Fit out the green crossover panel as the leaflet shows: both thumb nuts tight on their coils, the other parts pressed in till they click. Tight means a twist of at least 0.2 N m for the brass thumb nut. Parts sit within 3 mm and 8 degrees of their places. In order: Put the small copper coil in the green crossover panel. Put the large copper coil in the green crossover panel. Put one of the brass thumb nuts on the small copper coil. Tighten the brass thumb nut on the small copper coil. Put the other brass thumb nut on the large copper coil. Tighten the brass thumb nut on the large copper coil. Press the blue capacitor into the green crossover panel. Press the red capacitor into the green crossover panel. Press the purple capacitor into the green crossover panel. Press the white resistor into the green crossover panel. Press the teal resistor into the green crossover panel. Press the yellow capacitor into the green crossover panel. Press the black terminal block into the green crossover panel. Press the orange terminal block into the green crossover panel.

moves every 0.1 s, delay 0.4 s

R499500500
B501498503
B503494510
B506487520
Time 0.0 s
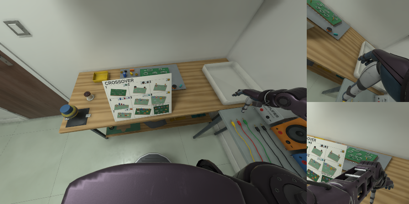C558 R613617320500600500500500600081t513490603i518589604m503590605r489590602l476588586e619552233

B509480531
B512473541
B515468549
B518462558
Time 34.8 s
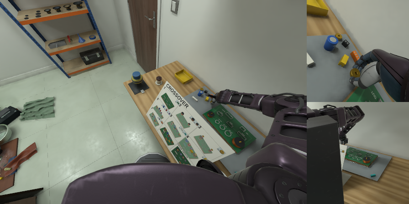C558 R608657347500600500561500580019t513522604i520553605m505554605r491535547l482535543e604567279

Re506511493
Re506510493
Re506512492
Re506514492
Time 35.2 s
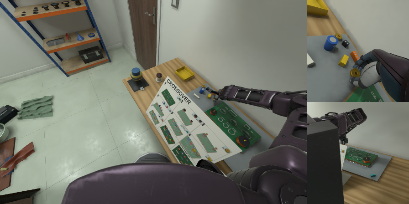C558 R608647347500600500560500580019t513522604i520553605m505554605r491536547l482535543e607561276

Re505514492
R499500500e503511495
Re502508497
hold
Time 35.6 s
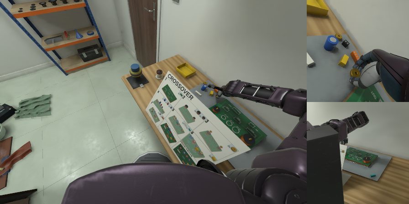C558 R608638347500600500560500580019t513522604i520553605m505554605r491536547l482535543e609557273

Re501504498
hold
hold
hold
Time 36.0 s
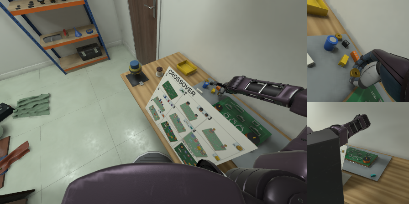C558 R608634347500600500560500580019t513522604i520553605m505554605r491536547l482535543e610555272

R498492497500495500500
R497485495500489500500
R496482491500479500500e511499476
R496484488500471500500
R495488486500465500500
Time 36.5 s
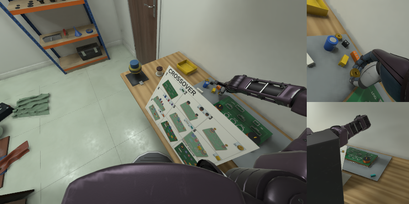C558 R608633347500600500560500580019t513522604i520553605m505554605r491536547l482535543e610555271

R494490485500463500500
R493494485500462500500
R494495485500462500500
R494496486500461500500
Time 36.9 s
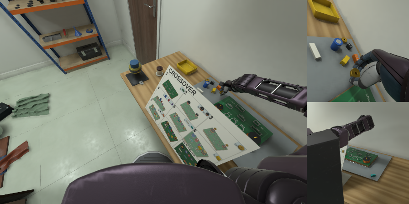C558 R607626344500600500534500594019t513522604i520553605m505554605r491536547l482535543e614554261

R494496486500461500500
R493497486500462501500
R493497485501461501500
R493498485501461501500
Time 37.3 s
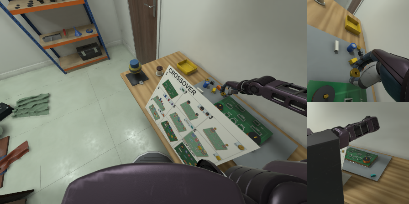C558 R605624338500600499485501599019t513522604i520553605m505554605r491536547l482535543e616554255

R493499485500461500500
R493500485499460500500
R493501485500461500500e495500519
R493503486500463500500
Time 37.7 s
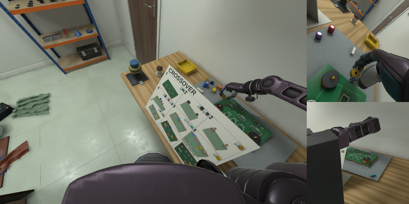C558 R603623333500600500439500579019t513522604i520553605m505554605r491536547l482535543e616555255

R494503488500468499500
R496505490499475499500
R497505493500482499500
R498503496500490500500
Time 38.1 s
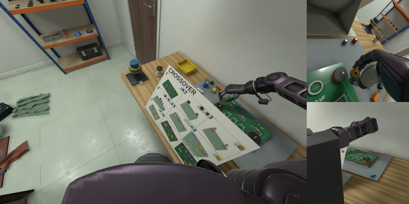C558 R600623327499600500408499539019t513522604i520553605m505554605r491536547l482535543e614555261

Rt502517495i498491497
hold
hold
R498501499
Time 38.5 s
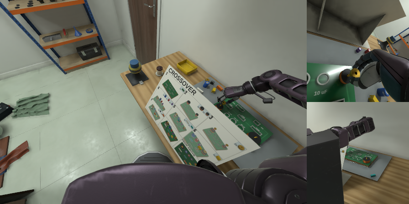C558 R599625324500600500400500508019t513522604i520553605m505554605r491536547l482535543e613557265

R498503499
R499506499
R499507499
R499507499
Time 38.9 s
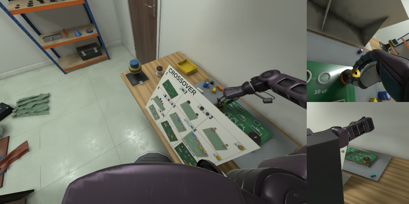C558 R599625324500600500400500507019t514522604i520553605m505554605r491536547l482535543e613557265

R499506499
R499505500
R499505500
hold
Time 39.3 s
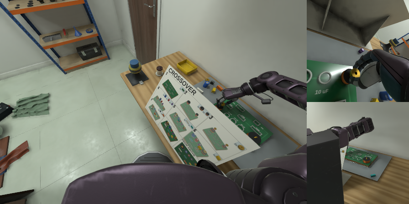C558 R599628324500600500400500507019t514522604i520553605m505554605r491536547l482535543e612558266

hold
hold
hold
Rt501516495m500493497
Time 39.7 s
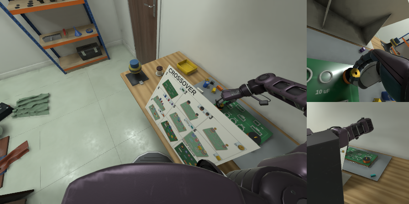C558 R599630324500600500400500507019t514522604i520553605m505554605r491536547l482535543e612558267

R499501499500503500500
R499501499499520500500
R500501499499540499500t501515496i499492498m499494498
R500501499500553499500t502516496m499493498
R500501498501555500500t502517495i498492497
R500501498501550500500
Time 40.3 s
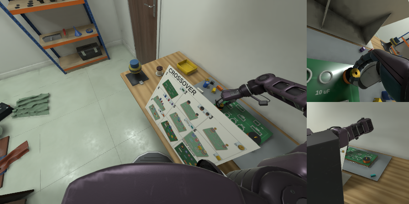C558 R599630324500600500401500515019t513522604i520553605m506554605r491536547l482535543e613558265

R500501499500542500500t502515496m500492497
R500501499500538500500
R499501499500536501500t502516495i499490497m500491496
R499501498501535501500
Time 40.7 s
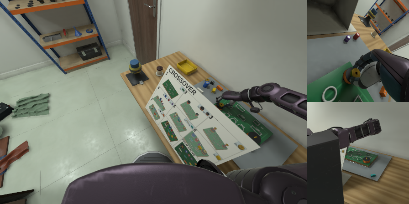C558 R599630324501600500433501574019t512523604i519554605m505555605r491536547l482535543e618557250

R499501498500534500500
R499501498500537500500t502518494i499489496m500490496
R499501498500541500500i498488496m500489496
R499501499501545500500t503518494
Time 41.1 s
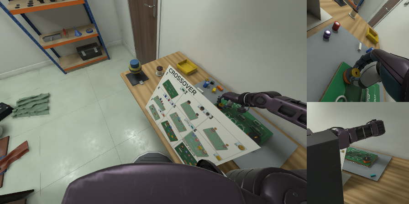C558 R599630324500600499474501597019t513523604i519554605m505555605r491536547l482535543e618556244

R499501499500550500500e497500526
R499500499500554500500
R499500499500557499500
R499501498500555499500e488499544
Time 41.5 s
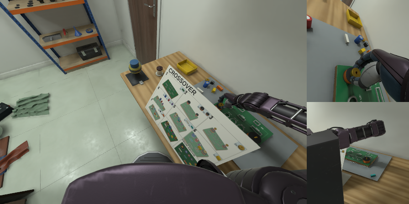C558 R599630324500600500526500597019t512523604i519554605m506555605r491536547l482535543e618557246

R498501498499545500500t501517495i499489497m499490497e486492543
R498501499499536500500
R498501498499531500500
R499500498499526499500t501514496i499490497m499491497e482474533
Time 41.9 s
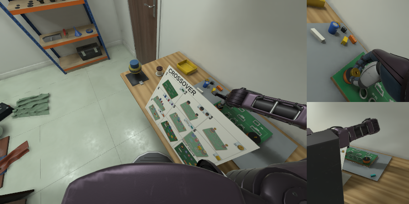C558 R599630324499600501583500556019t514523604i519554605m506555605r491536547l482535543e615557260

R499500498499516499500t501513497
Rt501512497m500492497
R499500498500502500500t501512497i498491497
Rt501511497i498492497
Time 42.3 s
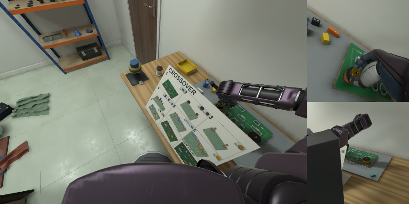C558 R599630324499600500599501517019t513523604i520554605m505555606r491536547l482535543e609549273

Ri498492498m499493498
Rt501510497i499493498m499494498
R498501499500497500500t500505499i500497499m500497499
R498501498500493500500t500499500i501500500m501500500
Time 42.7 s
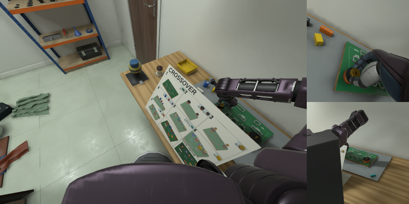C558 R599629324500600500599500510019t513522604i520554605m506555605r491536547l482535543e607547276

R498501498500477500500t500497500i500502500m501503500
R498501499500458501500t500495500i500504500m500504500e520511462
R498500500500443501500m500504500
R499499499500438500500i500502500
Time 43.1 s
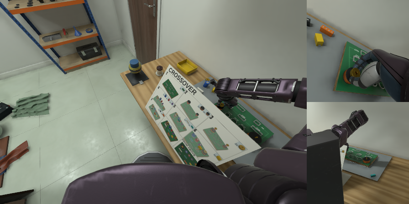C558 R599629324500600500599500514021t514522604i520555605m506555606r491536547l482535543e608547275

R500498499501438500500i500502500m500502500r500500501l500500501
R500499499501438500500t499500500r500498503l501498502e511515449
R500498500501445500500r500499505l500498504
R500498500502455500500r500499503l500499503
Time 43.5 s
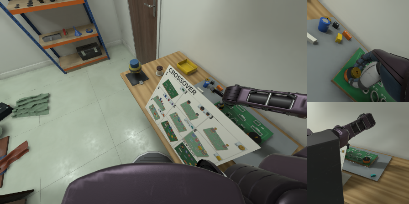C558 R599630324499600499571501571029t514518604i520559605m506560606r491536547l482535543e615551259

R500497501501462501500r500500502l500500502
R500499501501465501500r500500502l500500501
R500499501501466500500l500500501
R500499501501466500500l500500501
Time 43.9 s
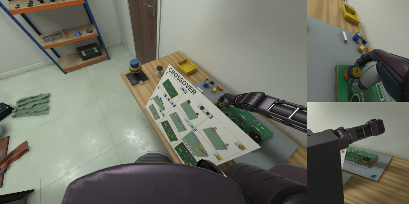C558 R599630324500600499505501600031t513517604i520560605m506561606r492534551l482533546e618555245

R499499500500466500500r500500502l501500501
R498499500500463500500l501500501
R498499500500455500500r500500502l500500501
R498498501501447500500l500500501
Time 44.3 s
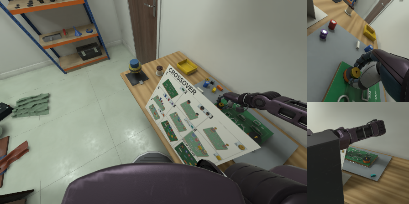C558 R600630324500600499461501592031t513518604i520560605m506561606r492534553l481533547e618555245

R498498501501441501500l500500501
R497499500500443501500
R497499500500463501500l500500501e488514527
R498499500500484500500
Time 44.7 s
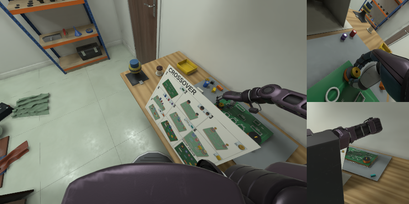C558 R600629324501600499418501557031t513518604i520560605m506561606r492534555l482533549e616554255

R501500498500497499500
hold
Ri500499500m499498499
Rt500504500i500495500m499494499
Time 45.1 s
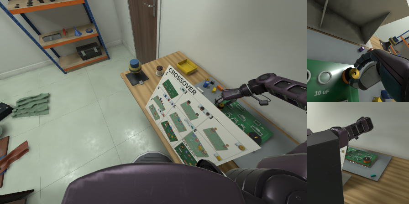C558 R599630324499600500400499508031t513518604i520560605m506561606r492534555l482533550e612558266

hold
R499499499t500504500i500495500
Rt500504500i499499500m500499500
Rm500501500
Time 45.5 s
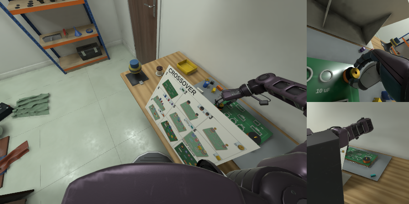C558 R600630324500600500400500507028t513518604i520559605m505559605r492534555l482533550e612558267

Rt500507499i499495499m500496499
Rt502520493i499487496m500489496r500500498l501500498
Rt504531486i498481493m499483492
R499500499500513500500t503530487i498483494m500485493r500500497
R499499499500533500500t502528489m500485494l501500498
R499499499500549500500t502522492i497487496m500488496r500500498
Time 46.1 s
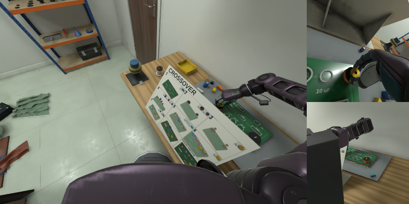C558 R600630324500600500400500507021t513523604i520556605m505556605r492534555l482533550e612558267

R499499499500555500500t502520493i497489497m499490497r500500498l500500498
R500500500500551500500t504518494i497491497m499490496r500500498l500500498
R500500500500545500500t503513496i498492498m500492497r500500498
R500500500500540500500t503510497i498493498m501494498r500500498l500500498
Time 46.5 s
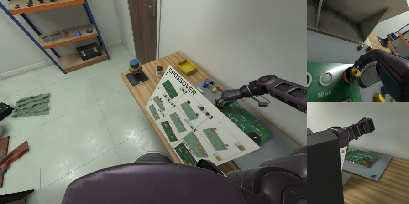C558 R599630324500600500406500533018t512524604i522553605m506555605r492534552l483533547e615557258

R499500499501538500500t501508498i498494498m501495498r500500498
R499500499501536500500t501507498r500501498l500501498
R499500499500535500500t501510497i498492498m500493498
R499500499500536500500t502514496i499490497m499491497
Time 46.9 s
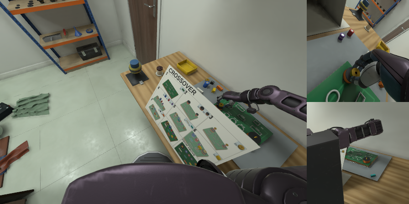C558 R600630324500600499445501583019t513524604i521555605m505555605r492534550l482533545e618556247

R499500499500540499500t503517495i499489497m499490496r500501499l500501500
R499499499500544499500t503518495
R500499500500549499500t503517495l500501500
R500500500500553500500t503515495r499501499e495500534
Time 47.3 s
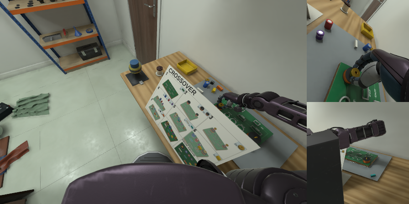C558 R599630324500600499489501599020t512523604i520555605m506555605r492535548l482534543e618556243

R500500500500556499500
R500499500500555499500t502514496i497491497m500492497
R498500500499548499500e486495544
R498500499499538500500t501514496i498492498m500493498
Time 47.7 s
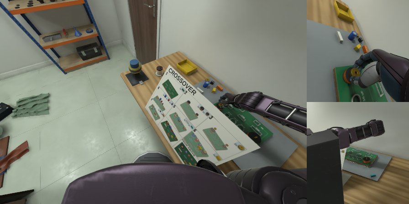C558 R599630324499600500546501589018t513524604i521554605m505555605r492535547l482535543e617557251

R499499499499532500500
R499499499499528499500t502514496e480471537
R500499499499518499500
Rt502513496
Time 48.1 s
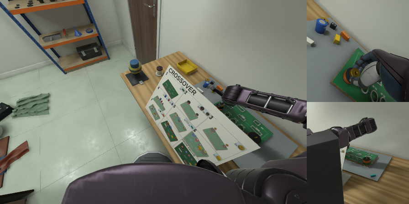C558 R599630324499600500592500540019t513523604i520554605m505554605r491536547l482535543e612555266

Rt502512497i498493498m500493498
Rt502511497m500494498
Rt502511497i499494498m500495498
R499499499500498500500t501505499i500497499m500498499
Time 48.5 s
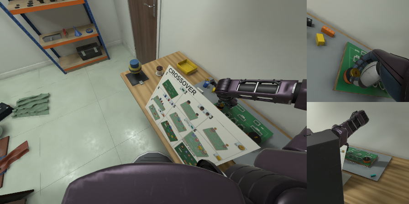C558 R600629324500600500599500511019t513523604i521554606m505555605r491536547l482535543e608547275

R499499499500494500500t499500500i501500500m500501500
R499499499500479500500t500498500i500502500m500502500
R498500499500459500500t500496500i500504500m500504500e519511464
R498500499500445501500t499495500i500507500m500506500r500499502l500499502e526520445
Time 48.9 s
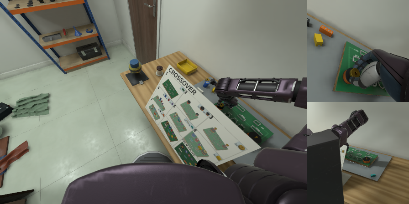C558 R600629324500600500599500511019t513522604i520554606m505554605r491536547l482535543e608547275

R499500499501438500500t499497500i499506500m500506500r500499503l500498503
R500499499501438500500i499503500m500503500r500498506l501498505
R500499499501438500500t500501500l500500503
R500499500501444500500m500499500r500500503l500500503
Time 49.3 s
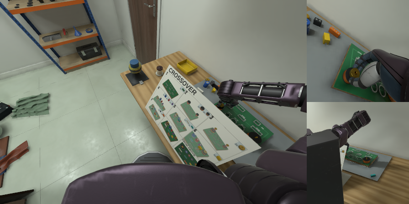C558 R599630324499600499589501545026t513519604i521557606m505558605r491536547l482535543e614551264

R500498500502453500500i500499500r500500502
R500498501501461501500
R500499501501465501500r500500502l501500501
R500500501501466500500
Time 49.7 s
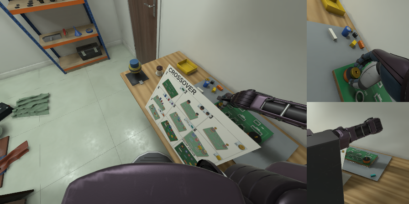C558 R599629324500600498530502596032t513517604i520562606m505562605r491534553l482533547e618555246

R499500500501466500500r500500501
R499499500500465500500l500500501
R499499501500462500500
R498499501500454500500
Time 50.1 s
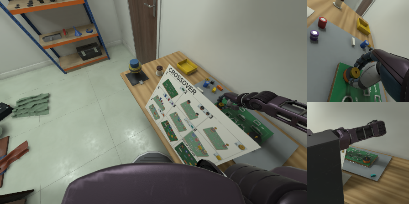C558 R600629324500600499478501598030t513518604i520561606m505561605r491534554l482533549e618556244

R497499501501447500500
R497498501501441501500
R498499500500444501500
R498499500500462500500e488512530
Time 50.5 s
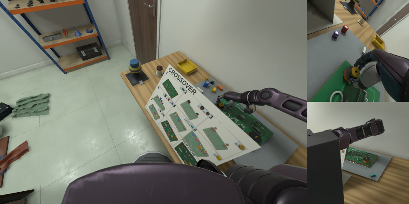C558 R600629324500600499436501576030t513518604i520561606m505561605r491534555l482533550e617554251

hold
hold
hold
R499499499500500500500t500501500i500498500m500499500
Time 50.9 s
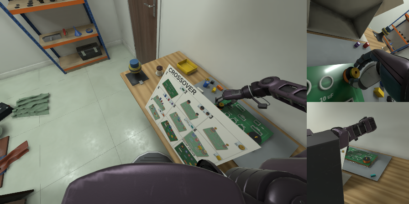C558 R600629324499600500401499514030t513518604i520561606m505561605r491534555l482533550e612557266

Rt500505500i500494500m500495500
Ri500494500
Rt500505500i500495500m500495500
Rt500501500m500499500
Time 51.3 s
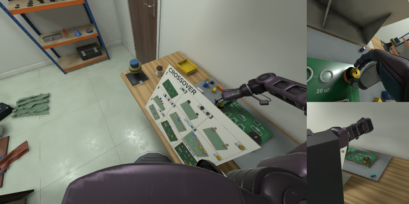C558 R599629324500600500400500507030t513518604i520561606m505561605r491534555l482533550e612558267

Rt501512497i499492498m500494498r500500499l501500499
Rt502523491i498487495m500489495r500500497l501500498
R499500499500513500500t503525490i498487495m500488495
R499500500500533500500t502523491i498487495l501500498
R499499499500549500500t503522493i498488496r500500498l500500498
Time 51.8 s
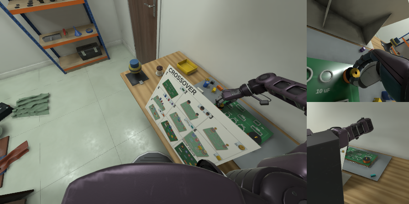C558 R599629324500600500400500507021t513522605i520555606m505556605r491534555l482533550e612558267

R500499499500555500500t503521493m499490496r500500498
R500499499500552500500t503520494i498489497r500500498l500500498
R500499499500546500500t503517494i498490497m499491497r500500498
R500499499500540500500t502515495m500492497r500500498l501501498
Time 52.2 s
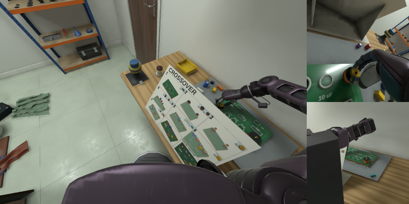C558 R599629324500600500409500541018t512524604i521554605m506555605r491534552l482533547e615557258

R499500499500537500500t502513497i498491498m500493498r500501498
R499500499500535500500t501512497r500501498l500501498
R499500499500534500500
R499500499500536500500t501511497i499492498m500494498r500501498
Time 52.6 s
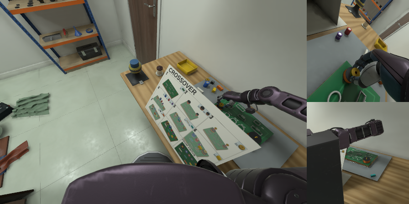C558 R600629324500600499451501587019t513524604i521555606m505556605r492534550l482534545e618556246

R500500499500539499500t502510498i499493498m500495498l500501499
R500500500500543499500t502508498r500501499
R500500500500548499500e498499522
R500500500500553499500t501507498i499494498
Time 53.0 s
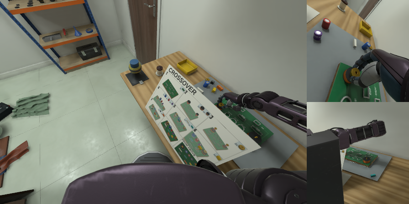C558 R599629324499600499494501600019t512524604i520555606m505556605r492535548l482535543e618556243

R500499500500555499500t501508498i499493498
R499499500500555499500t501511497e489500543
R499500499500548500500t501513496i498492498m500494498e486494544
R498500499500538500500t502514496
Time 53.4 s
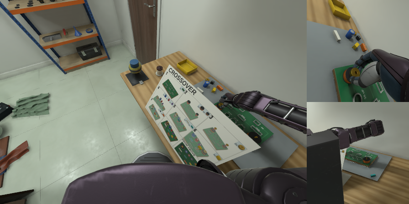C558 R600630324499600500553501585020t513523605i521555606m505555605r492536547l482536543e617557251

R499499499499531500500
R500499499499528499500e481472536
R500498500500519499500
R500499500500509499500
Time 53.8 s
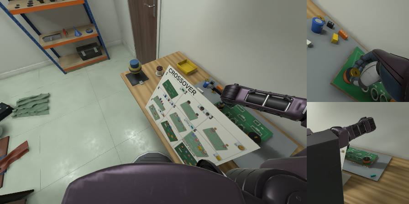C558 R599630324499600500593501536019t513523604i520555606m505555605r492536547l482536543e613555266

R500499499e498497503
hold
Rt501513497i499493498m500496499
hold
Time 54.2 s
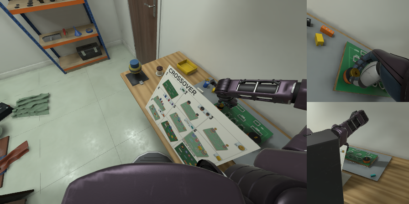C558 R600630324500600500599500510019t513523604i520554606m505555605r492536547l482536543e608548275

R499499499500498500500t500507498i499496499m500498499
R499499499500495500500t500501500i500499500m500499500
R499499499500483500500t500498500i500502500m500502500
R499500499500463500500t500496500i500504500m500504500e518508467
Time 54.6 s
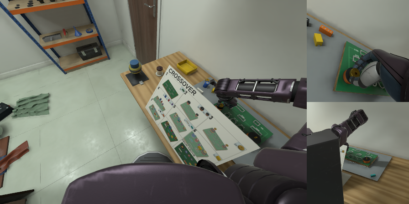C558 R600630324500600500599500510020t513522605i520554606m505555605r492536547l482536543e607547276

R498500499500446501500t499495500i500507500m500506500r500500501l500500501e526519447
R498500499500439501500m500505500r500499503l500498502
R500499499501437500500t499499500i500503500m500503500l501498505
R500499500501438500500r500499506l500499503
